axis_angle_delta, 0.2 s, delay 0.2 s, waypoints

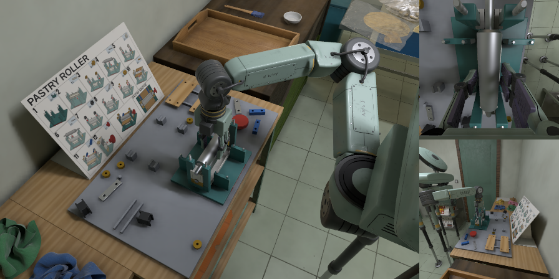R 601 -76 120, 0 0 -100, -100 0 0, 43. Camera 345 428 845, 29 -56 -77, -88 -47 0

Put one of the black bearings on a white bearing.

position: 1.5 4.5 6.6; rotation: 0.00 -0.01 1.00 18.4
